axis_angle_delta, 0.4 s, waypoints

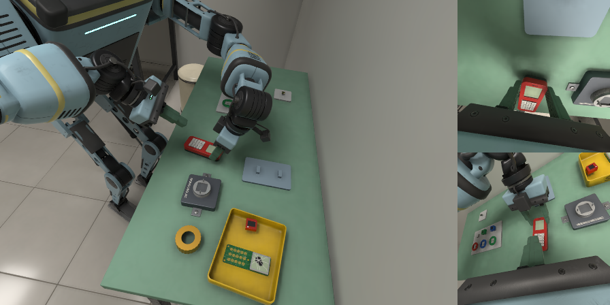R 449 -76 890, 57 46 -68, 35 -89 -30, 0. L 538 -30 792, -36 -5 -93, 15 -99 0, 50. Base. Camera 761 -445 1313, -27 61 -75, 87 49 9

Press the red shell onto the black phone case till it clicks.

right position: 0.0 0.0 0.0; rotation: -0.59 0.63 -0.50 0.1
left position: 0.0 0.0 -0.3; rotation: 0.21 0.98 -0.04 0.1; gripper: 4.4
base: 0.0 0.0 0.0
